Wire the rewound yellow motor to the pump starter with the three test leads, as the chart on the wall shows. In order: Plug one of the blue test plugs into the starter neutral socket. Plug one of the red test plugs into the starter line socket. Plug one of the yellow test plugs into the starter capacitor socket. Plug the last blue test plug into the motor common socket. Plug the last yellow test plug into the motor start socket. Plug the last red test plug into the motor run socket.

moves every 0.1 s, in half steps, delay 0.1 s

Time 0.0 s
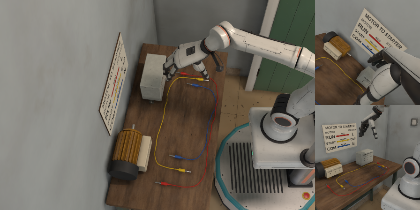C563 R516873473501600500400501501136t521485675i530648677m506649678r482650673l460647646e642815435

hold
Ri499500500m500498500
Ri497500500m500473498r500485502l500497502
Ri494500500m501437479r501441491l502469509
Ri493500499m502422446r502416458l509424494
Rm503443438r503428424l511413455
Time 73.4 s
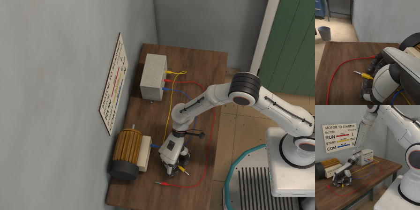C563 R507962401524594476431500428012t525543654i525590656m509561605r486557594l469555585e565818426

Ri501496501
Ri500496501
Rt499502501i500496501
Rt499503500i500495500
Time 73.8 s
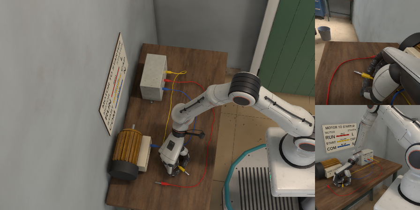C563 R507962401524594476431500428004t525547654i526584656m509561605r486557594l469555585e565818426

R503502500t500504500i501495500
Ri501495500
Rt500499500i500499499
Rt500502499i500498498m500500499r500500498l501501498
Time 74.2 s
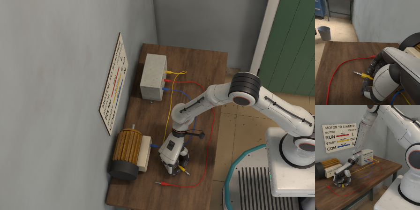C563 R506962401524594476431500428000t525549654i526580657m509561605r486557594l469555585e565818426

Rt500504498i500496497m500500495r500500496l501501496
Rt500505499
R503490500t500506498i501494497m500500495r500500496l501501496
R503472500500502500500m500500495r500500496l501501496
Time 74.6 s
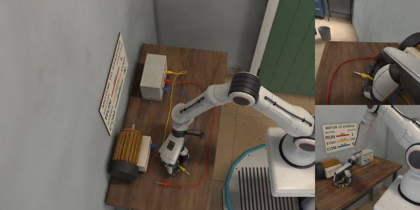C563 R507962401524594476431500428000t525549653i526579656m509562601r486557590l470556581e565818426

R502462501493514500500t501506498i501494498r500500496
R503470507481532499500t501504499i501497499m500500496r499501496l500501497
R503480510474544499500t501505499i501496499m500500496r499501496l500501497
R506486509471550499500t501506498i501495498m500500496r499501496l500501497
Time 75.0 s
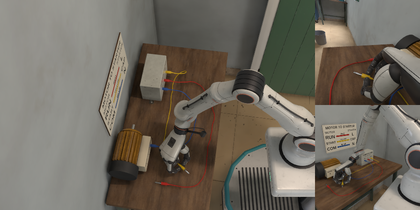C563 R507956401522592468423496437000t524550654i526579656m509562596r486558586l470557577e569814427

R504486508474552499500i501494497m500500496r500501496l500501497
R504486508476550500500t501507497i501493497m500501497l500501497
R505484506477552498500r500502498
R507484505478554499500t501509497i501492497m500502498r500502498
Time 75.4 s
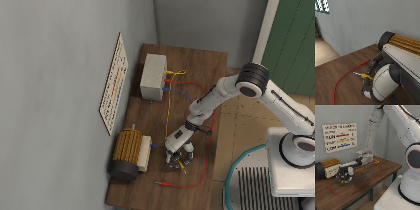C563 R506953401506584445405488471000t525550654i526579656m510562591r486559581l469559573e572812432

R506482502483554500500
R506480502486554500500
R503480502490554500500
R499480502496552502500
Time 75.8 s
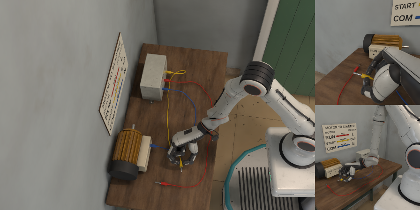C563 R506948402481575437402487514000t524551655i526579657m509564589r486560580l469559572e576808430

R494482501500550503500
R490486503505546503500
R488490504509544504500
R485492504513540506500
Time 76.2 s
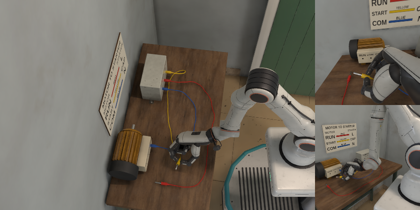C563 R503944403458574448414486549000t524551655i526579657m509564589r486560579l469559572e577803419

R483496503514538505500
R482498502514538505500
R482498502515540506500
R482498502515540506500
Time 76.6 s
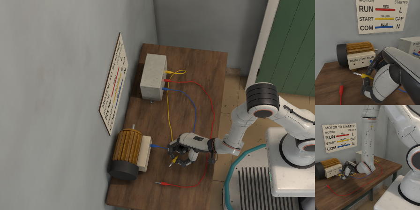C563 R499943406443576469432477570000t524551655i526579657m509564589r486560579l469559572e575803405

R482500502514542505500
R479502502513546506500
R479502502510550507500
R478502499504554508500
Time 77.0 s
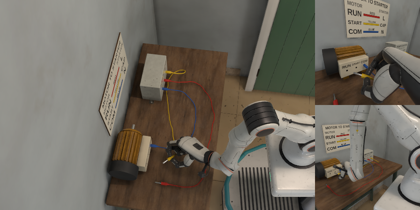C563 R494943408434575496458468585000t524551655i526579657m509564589r486560579l469559572e573807389

R480504501499556509500
R482506502494556508500
R483506500491552506500
R486508500487548505500
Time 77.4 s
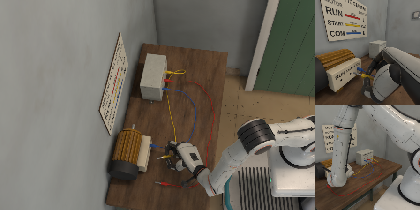C563 R490944410434571523497467594000t524551655i526579657m509564589r486560579l469559572e569815378

R490508500488536504500
R493504500490522503500
R497502500494510501500
hold
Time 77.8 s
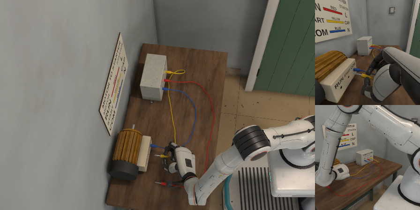C563 R487946411440572535524475594000t524551655i526579657m509564589r486560579l469559572e567819375

Rt502506497i501494497r499501499
R502498501500500500500t502504498i501496498r499501500
Rm500500501l500500501
Rm500500502r500500501
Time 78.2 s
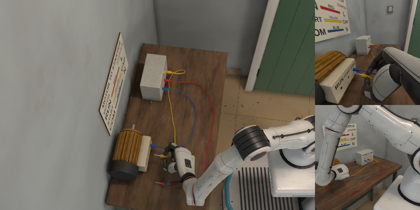C563 R487946411440572535526476594000t525550655i526579657m509564589r486561579l469559572e566820376

R500498503499502492500
R498502503495506477500
R495506504492508467500r500500501l501499501
R492508504492506463500
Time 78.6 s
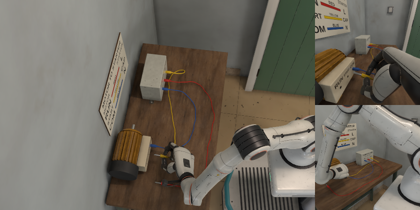C563 R487947411447577535526475593000t525550655i526579657m509564591r486561580l468559573e566819377

R488506506494506467500t501506497r500500499l501500500
R481504506495506477500t501505498m500500499
R479502505496504485500i500496498r500500499
R484502506
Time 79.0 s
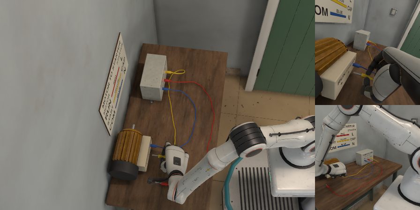C563 R485949411469589533524474593000t525550655i526579657m509564591r486561580l469559573e563821379

R488498504
R492498504m500500501
R492498504
R493498503r500500501l501500501
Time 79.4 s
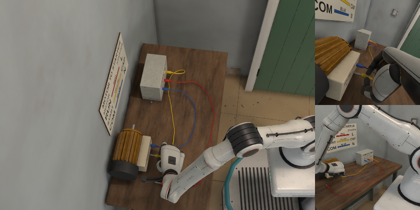C563 R482949412472590533524474593000t525550655i526579657m510564590r486560580l469559573e562824380

R494498501
hold
hold
hold
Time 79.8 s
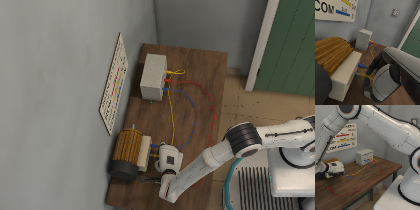C563 R481949412472590533524474593000t525550655i526579657m510564591r486560581l469559574e561824380

hold
hold
R502496501
hold
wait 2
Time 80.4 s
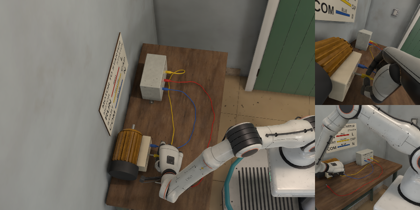C563 R481949412471590533524474593000t525550655i526579657m510564591r486560582l469559574e561824380

Rt500506497i501493496m500499501
R498498503t500509496i502490495
R493498503m500500499r499500499l500500499
R492498501t501510496r499501498
R492498501
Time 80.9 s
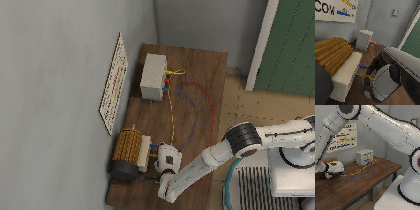C563 R479949413472590533524474593000t524551654i526578657m510563591r486560581l469559573e561825381

R493498503t501511495i502490494
R490496503t502513494i503487493m500500499
R489496502t503515493i503486492
R489498502t504516492i503484491l500500499
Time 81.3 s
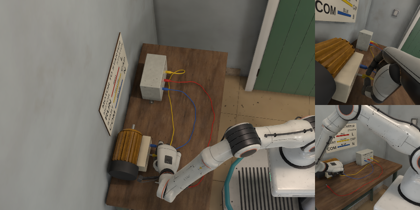C563 R478949413472590533524474593000t523551654i527578657m510564590r485561580l469559573e560826381

R486498502t504518491i502482489
R486496502t504520490i503480488
R489496502
R489496502
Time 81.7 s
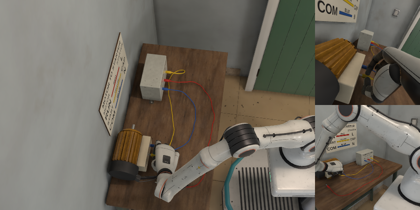C563 R476949413472590533524474593000t522552654i527579657m510564589r485561580l468559572e560827381

R488496504
R485496504
R483496503
R486496502
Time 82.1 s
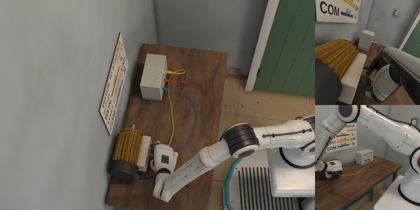C563 R475949413472590533524474593000t522552654i526579657m510564589r485561580l468559572e559828381

R486496502
R484496501
R484494501
R486494502
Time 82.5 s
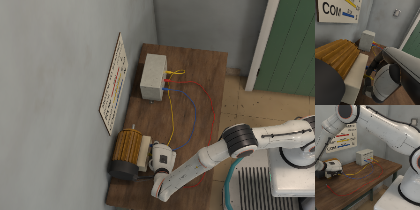C563 R473949414472590533524474593000t521552654i526579657m510564589r485561580l468559572e558829381

hold
hold
R500496500
R508494499
R511496498
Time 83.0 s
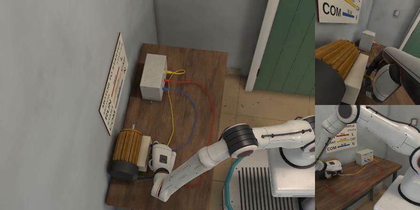C563 R473949414471590533524474593000t521552654i526579658m510564589r485561580l468559572e558828381

R508496499500502500500
hold
hold
R504494501t502510495i502489494
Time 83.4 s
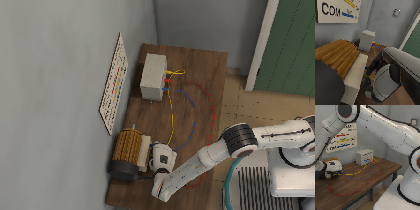C563 R473949414471590533525474593000t522552655i526578658m510564589r485561580l468559572e559828381

R502494501t499500500i500499500
R500494500t500499500i500501500
R500494500t501498500i500502500
Rt501497499i500502499
R503496500t500497500i499503500
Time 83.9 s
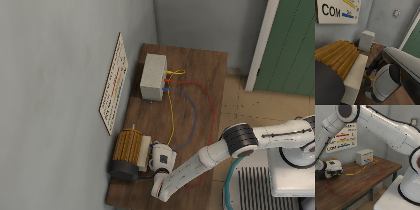C563 R473948414471590533525474593000t522551655i526580658m510564589r485561580l468559572e559828381

Rt501492500i499509499m500499506r500497504l501498504
Rt501494500i499509499m500498510r500498504
Rt501496500m499497511r500497510l501497509
Rt501500500m499500509l501500505
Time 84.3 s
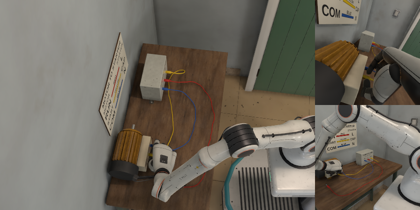C563 R473948413471590533525474593010t523544655i525587657m510562594r485559583l469557575e559828381

R502496501t501500500m499501506r500500505l501499504
R503482495499500502500t501499500i500501500m500500503r500500503l501500502
R510466485495498507500m500500503r500500503l501500502
R523466467488492524500l501500502
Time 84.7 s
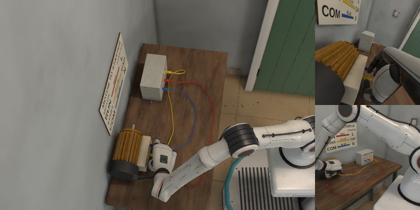C563 R473947413471590533525474593012t524543655i525591657m509561604r486558590l469556581e559827381

R534480455479486539500r500499502l500500502
R542492444473484545500
R548498436472484544500l500500502
R554506421475486539500
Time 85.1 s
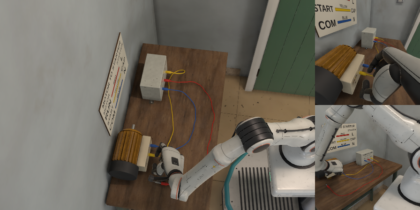C563 R478942402447583517520493598013t524542655i525591657m509561605r486557593l469556583e570813380

R557514406482488532500
R553530401501494516500
R546542408517502504500
R525532444514504500500
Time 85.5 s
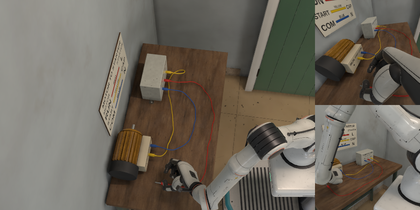C563 R489945382428570504512507599013t524542655i525591657m509561605r486557594l469556585e577811371

R510514483506500499500
R501500506501498498500
hold
R500498503500500497500
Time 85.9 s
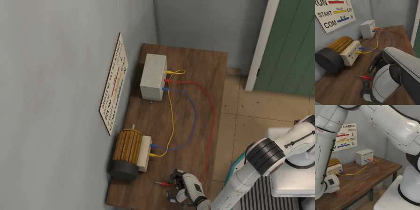C563 R492949375428569510513500599013t524542655i525591657m509561605r486557593l469556585e576817363

R492506511497502483500
R484514523494504467500
R480518528492504460500
R481522526493502461500
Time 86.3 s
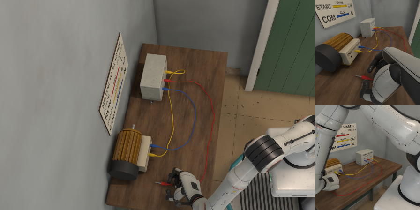C563 R490951377438578509515500599013t524542655i525591657m509561605r486557593l469556585e575816366

R486528520496502468500
R490536515497502476500
R496534509496500488500
R501526506498500496500
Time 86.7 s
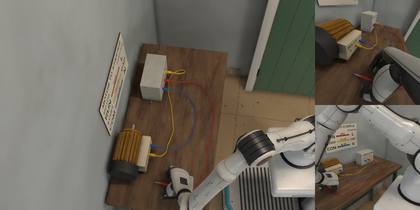C563 R488959381459591507517500599013t524542655i525591657m509561605r486557593l469556585e569820371

R503512502
hold
hold
Rt500504500i500495500
R502500501
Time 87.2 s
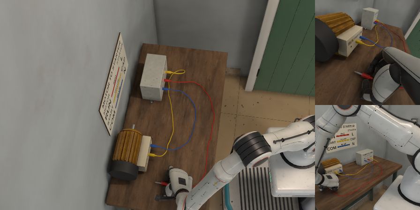C563 R488962382461592507517500599013t525542654i525591656m509561605r486557593l469556585e567822371

hold
R502498504t499503500i500496500
Ri500496500
Ri501495500
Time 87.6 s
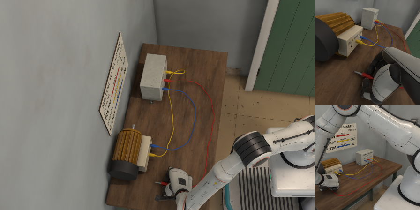C563 R488962382461592507517500599007t525546654i525587656m509561605r486557593l469556585e567822371

R502498501t500503500i501495500
Rt500503500i501495500
Rt500504500i500495500
Rt500499500i499500500
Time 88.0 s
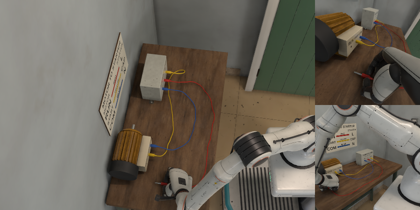C563 R488962382461592507517500599001t524549654i526581657m509561605r486557593l469556585e567822371

R502500501t500501500i500498499m500501499l501500499
Rt501503498i501496497m500500496r500501497l501500497
Rt500505498i501494497m500500495r500500496l501501496
Rm500500495r500500496
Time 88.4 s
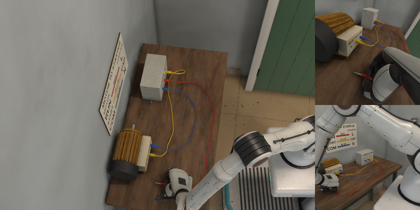C563 R488962382461592507517500599000t525549654i526580656m509562604r486557593l470556584e567822371

Rt500506498m500500495r500500496l501501496
Ri501495498m500500496r500501496
Rm500500496r500501496l501501497
Rm500500496r500501496l500501497
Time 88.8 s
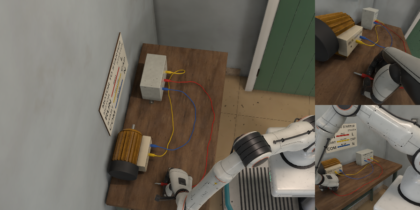C563 R488962382461592507517500599000t524550654i526579656m509562597r486557587l470557579e567822371

Rt500503499i500497499m500500496r500501496l500501497
Rt500502500i500498500m500501496l500501497
R503488502t500503499i500497499m500501498r500502498l500500498
R503470502i501496498r499502498
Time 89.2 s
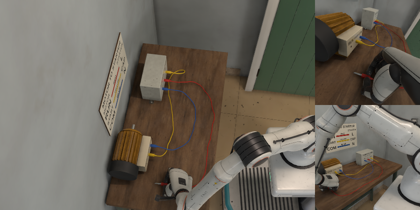C563 R488962382461592507517500599000t524550654i526579657m509562593r486558583l469559575e567822371

R501446508509500509500
R501426523524500522500t501504499
R499432543534502532500t501505499
R491460567536506533500t501506498i501495498m500501499r500501499l500501499
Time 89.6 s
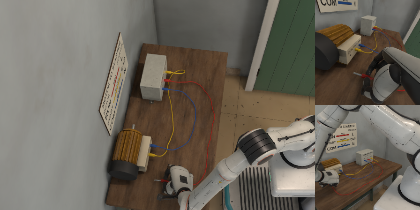C563 R488951385454588514517493598000t524550654i526579657m509563592r485560581l469558574e571817371

R490488569530506526500i501494497m500501498r500501498
R495496548520504517500t501507497i501493497
R501496523510504510500i501492496l501500499
Rt501508497i501492496m500500499r500501499
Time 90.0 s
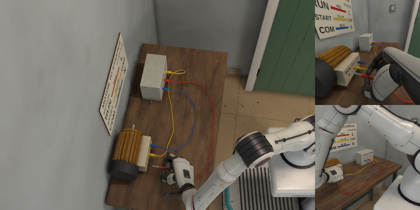C563 R485946398440574532522477595000t524551654i526579657m509564590r486560580l469559573e568821370

R502500504t501507497i501493496
R500500503502500501500t501504498i501496498
hold
R502498501m500500501r500500501l500500501
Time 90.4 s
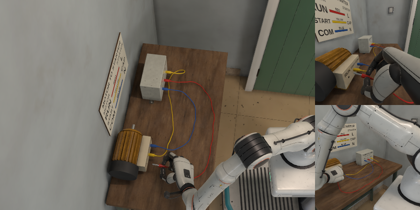C563 R485945399439572534524475594000t524551654i526579657m509564589r486561580l469559572e567822370

Rm500500502
R500500503499500492500l501499501
R497506505495504472500
R487510508492504460500
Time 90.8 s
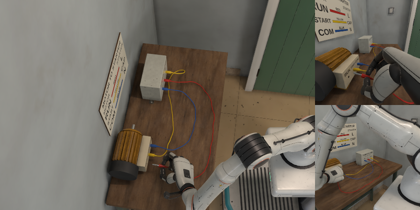C563 R485946399441573534523475594000t525550654i526579657m509564591r486561581l469559573e567822370

R477510508492504463500t500505498
R474508509494502471500t500504498m500500499l500501500
R480504508
R487500505t501505498
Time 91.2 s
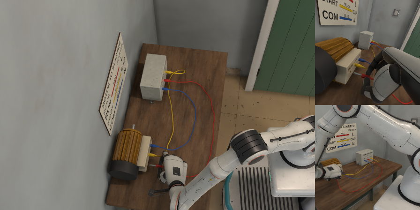C563 R482949400464588532519474595000t524550654i526579657m509564591r486561581l469559573e564824374

R492498501t500504499r500500499
R493496503
R494498505m500500501r499500500l501499500
R495498504t501504498
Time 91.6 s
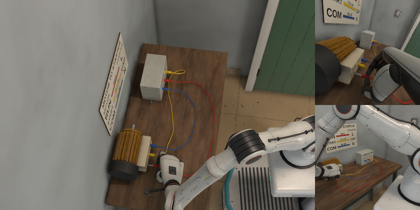C563 R479949401465588531519474595000t524550655i526579657m509564590r486561580l469559573e563825374

hold
Rt502505498
Rt502506498i501494497m500500499r500500499l500501499
R499498502t502507498
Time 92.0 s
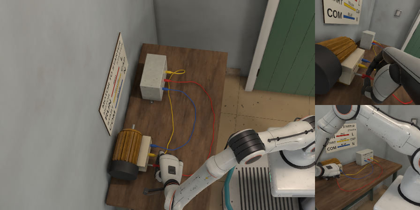C563 R479949401465588531519474595000t523550654i526579657m509564591r485561581l469559573e563825375

R502498501t502508497i501492496r500501499
R507498500m500500499r500501499
R513498499
Rt502506498i501494498
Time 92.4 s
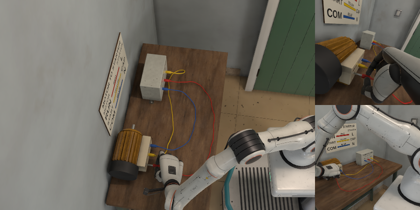C563 R479949401464588531519474595000t524551654i526579656m509564590r485561580l468560573e563825374

Rt502503499i501497499
Rm500500501
Rr500500501l501499501
hold
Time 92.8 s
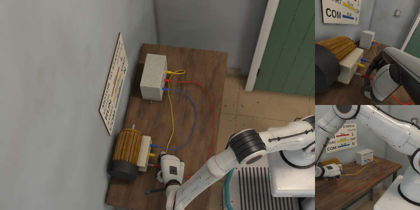C563 R480949400464588531519474595000t525551655i526579657m509564589r486561580l468560572e564824374

R503498502500502500500
R502500504500504500500
R498502506500506500500
R491500506
